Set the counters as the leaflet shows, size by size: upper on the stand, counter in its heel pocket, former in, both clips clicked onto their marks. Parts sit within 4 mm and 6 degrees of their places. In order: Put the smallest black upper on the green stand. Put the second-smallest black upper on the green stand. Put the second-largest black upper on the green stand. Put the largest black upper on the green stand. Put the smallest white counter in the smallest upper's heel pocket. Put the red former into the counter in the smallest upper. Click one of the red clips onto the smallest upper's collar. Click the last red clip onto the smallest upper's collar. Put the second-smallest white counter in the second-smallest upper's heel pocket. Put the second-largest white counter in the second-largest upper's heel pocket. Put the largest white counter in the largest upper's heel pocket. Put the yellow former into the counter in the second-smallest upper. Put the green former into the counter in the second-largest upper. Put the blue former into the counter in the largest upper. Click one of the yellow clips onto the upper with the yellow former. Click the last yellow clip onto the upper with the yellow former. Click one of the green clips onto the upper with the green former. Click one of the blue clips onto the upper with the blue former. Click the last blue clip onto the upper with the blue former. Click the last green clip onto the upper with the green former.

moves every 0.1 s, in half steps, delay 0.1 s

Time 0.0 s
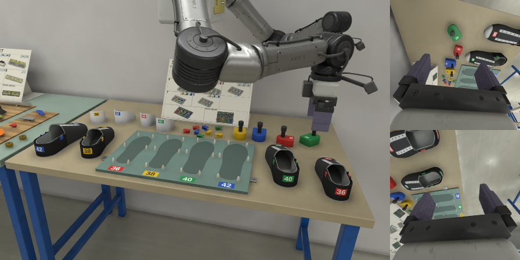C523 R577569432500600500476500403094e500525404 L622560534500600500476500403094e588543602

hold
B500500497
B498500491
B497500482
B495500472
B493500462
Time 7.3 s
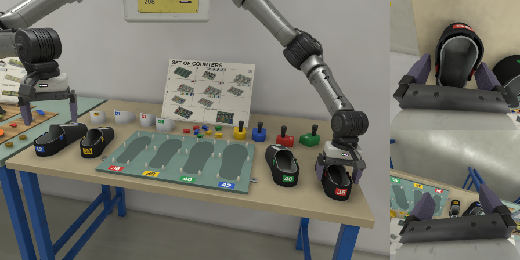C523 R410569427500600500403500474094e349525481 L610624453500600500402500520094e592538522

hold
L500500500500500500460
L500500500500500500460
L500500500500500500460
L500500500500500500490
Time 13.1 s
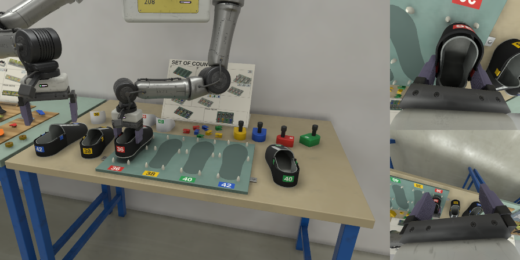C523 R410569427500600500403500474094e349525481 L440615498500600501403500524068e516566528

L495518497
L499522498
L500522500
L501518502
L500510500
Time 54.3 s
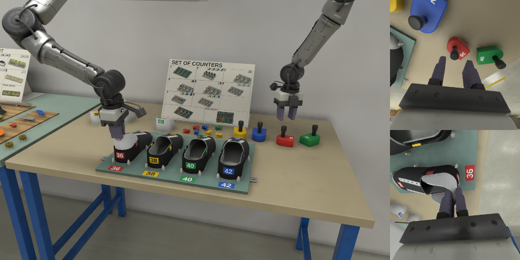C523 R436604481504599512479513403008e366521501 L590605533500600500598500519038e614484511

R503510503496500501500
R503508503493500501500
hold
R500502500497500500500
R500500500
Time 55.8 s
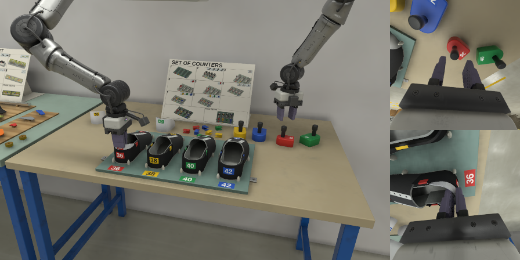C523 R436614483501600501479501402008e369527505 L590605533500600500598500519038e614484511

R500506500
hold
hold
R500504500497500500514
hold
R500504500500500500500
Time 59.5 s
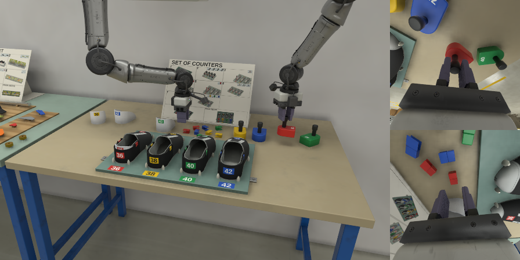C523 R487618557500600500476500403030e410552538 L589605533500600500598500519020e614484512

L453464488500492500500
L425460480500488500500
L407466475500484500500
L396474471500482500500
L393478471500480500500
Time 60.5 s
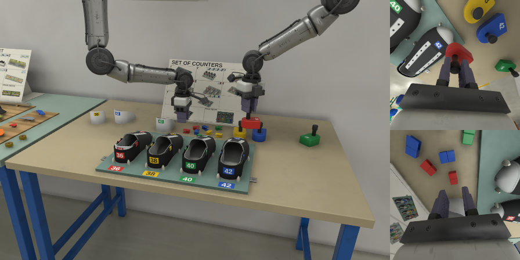C523 R487618557500600500476500403030e410552538 L544592520500600500585500553020e608499510

L393488471500456500500
L393488471500452500500
L393490471500450500500
L394490472498448501500e427590507
L394492472498448501500e417588508
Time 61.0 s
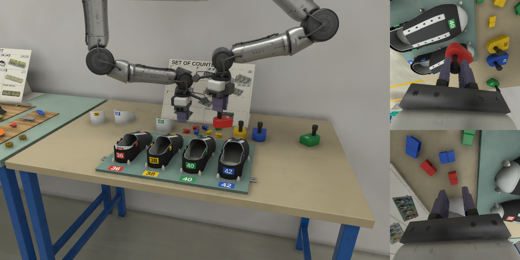C523 R487618557500600500476500403030e410552538 L516589512500600500556500583020e593523512

L393492471500450500500
L393492471500452500500
L391494472500454500500
L394494472500458500500
L393494471498462501500
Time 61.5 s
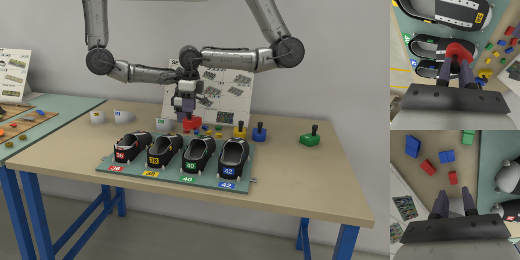C523 R487618557500600500476500403030e410552538 L488588504500600500514500599020e566543515

L393496471498464501500
L393498471500468500500
L393500471500472500500
L393502471500478500500
L393504471500482500500
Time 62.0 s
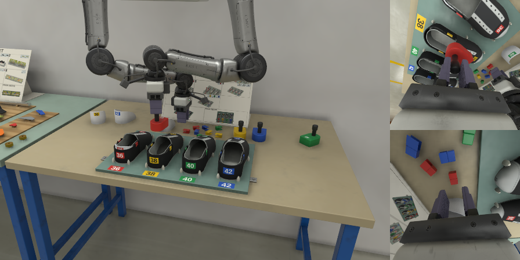C523 R487619557500600500476500403030e410552538 L460587496500600500485500599020e536552515

L396512471498484501500
L404520474498486501500
L436532484498490501500
L469538492500494500500
L493528498
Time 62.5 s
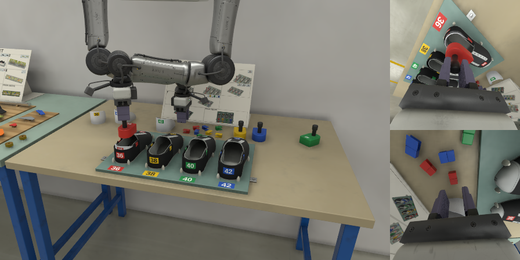C523 R486619557500600500476500403030e410552538 L438593490500600499473501596020e516552512

hold
L500500500
hold
hold
L500510497
L500518497502502499500
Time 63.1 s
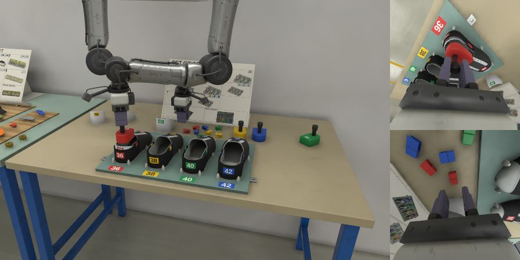C523 R487618557500600500476500403030e410552538 L437595489500600500472500596020e515552512

L500524497
L499526498
L500530500
L500530500
L500518500
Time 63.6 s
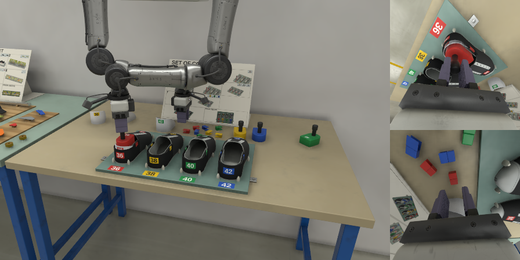C523 R487618557500600500476500403030e410552538 L437603489501600500473500596020e515552512

hold
L500500500
hold
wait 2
L500514500
L500530500
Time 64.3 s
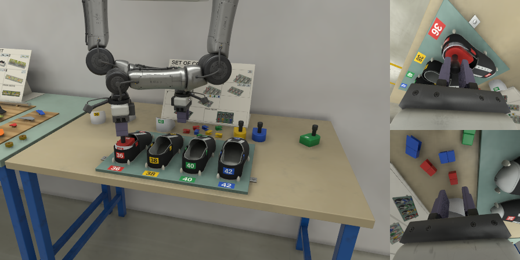C523 R487618557500600500476500403030e410552538 L437604489501600500473500596020e515552512

L498534501
L498530501
L500522500
L500514500
hold
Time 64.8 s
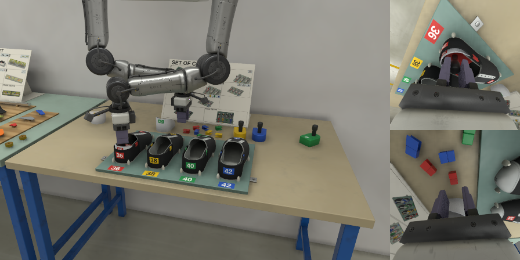C523 R487618557500600500476500403030e410552538 L437612489501600500473500596020e514552513

hold
hold
L500504500500500500512
hold
hold
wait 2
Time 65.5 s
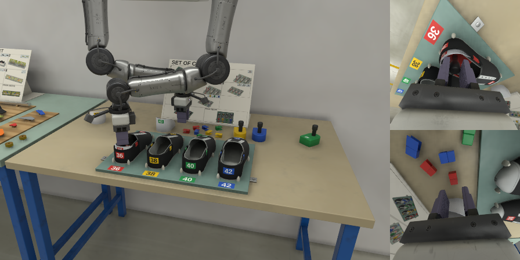C523 R487619557500600500476500403030e410552538 L437613489501600500473500596032e513552513

hold
hold
hold
R500520500501502502500
R501540502
R500550503e515500505
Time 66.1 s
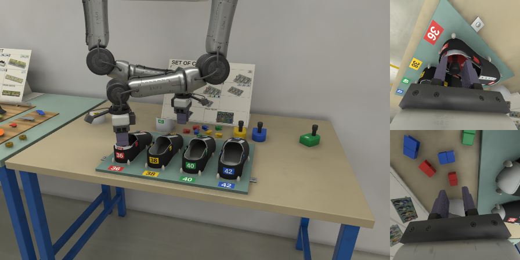C523 R487623557500600500476500403030e411552539 L437613489501600500473500596032e513552513

R501546502
R499538498
R500528500
R500514500
R500504500
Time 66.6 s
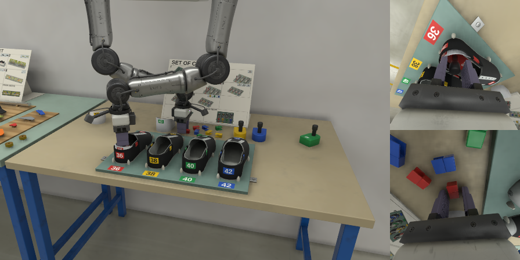C523 R487631558500600500476500403030e414552540 L437613489501600500473500596032e513552513

hold
R500500500500500500470
R500500500
hold
hold
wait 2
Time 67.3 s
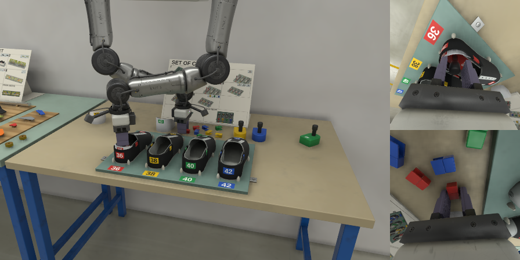C523 R487631558500600500476500403020e414552540 L437613489501600500473500596032e513552513

hold
hold
R500494500
R500486500
R500474500
R500466500
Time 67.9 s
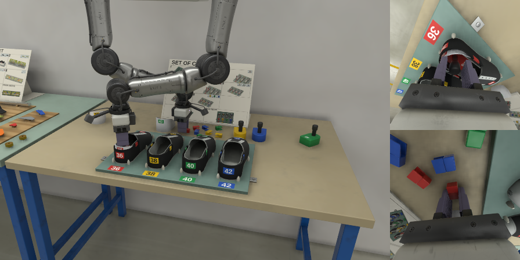C523 R487630558500600500476500403017e413552540 L437613489501600500473500596032e513552513

R500462500
R500464500
R500474500e494498490
R500488500
hold
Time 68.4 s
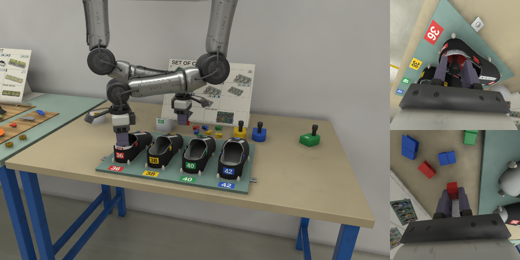C523 R487621558500600500476500403017e411552538 L437613489501600500473500596032e513552513

hold
hold
hold
R485486476499500493500 L500478500
R468470451497500487500 L503456497501500502495
R451460428493500477500 L518446484505494503500
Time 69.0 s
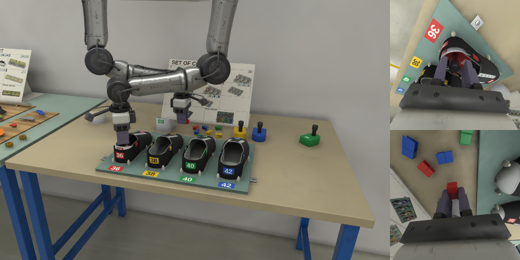C523 R485619555503600500476501403017e409552537 L438610489501600500473500596032e514552513

R451456421491500468500e393470452 L544448475511484504500
R451452418488500455500e377460455 L572454473519472507500
R452450417486500446500 L587458472525462510500
R451448416484500442500 L592460484533452517500
R452444417484500442500 L587458499535444522500
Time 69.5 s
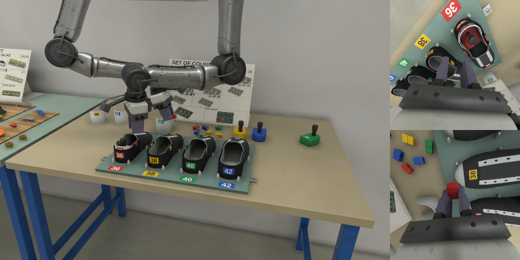C523 R471605532543590490476500403017e374541525 L455596483489598517449480584027e531553516

R449444417487500451500 L578458514536440527500
R448448421490500461500e413438491 L569456528535438531500
R455456433492500472500e437446485 L559450544530438535500
R465468451494500484500 L552444561524440537500
R481482474 L539444580519450534500
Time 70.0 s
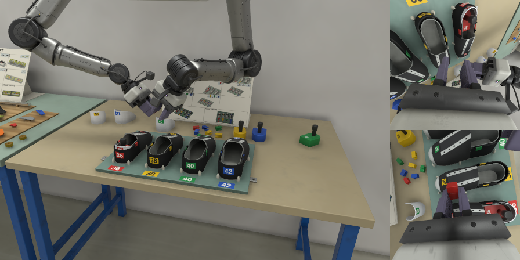C523 R460593513568571483476500403017e354527523 L472583492449582526427443538027e548549543

R495494491500500497500 L525450587514460528500
L500472577509472519500
L478498561505482512500
L460522537501490507500
L460534521e466500522
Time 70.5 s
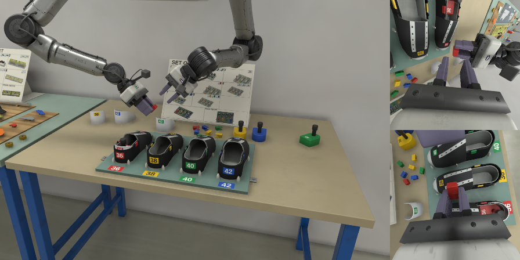C523 R459592512569570483476500403017e353526522 L472578509432571518431430518027e551541566

L475526508500500500500
L491510502
hold
R500500500
hold
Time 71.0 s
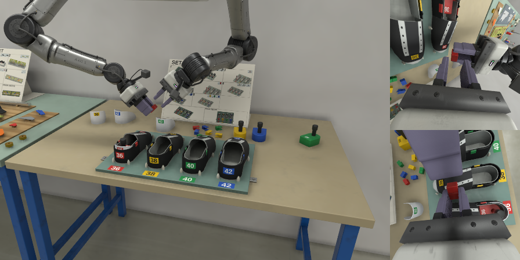C523 R459592512569570483476500403017e353526522 L468582510432571517431429517027e547541568

hold
hold
L489514502
L477526504
L471530504
L477524504
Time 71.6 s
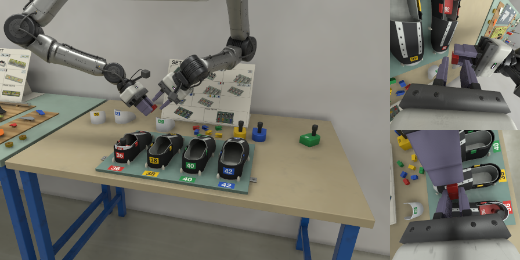C523 R459592512569570483476500403017e353526522 L464585511432571517431429517027e544542568

L487514503502500499500
hold
L500500500500500500500
L500500500500500500473
hold
hold
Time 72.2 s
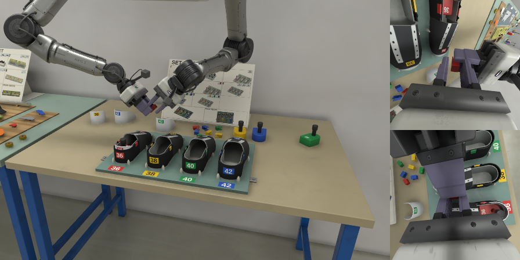C523 R459592512569570483476500403017e353526522 L462588511432571518431430517027e542542567

hold
hold
hold
hold
hold
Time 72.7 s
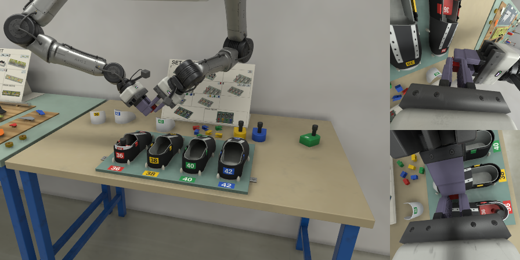C523 R459592512569570483476500403017e353526522 L462588511432571518431430517014e542542567

hold
hold
R500500500500500500513
hold
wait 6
Le511502491
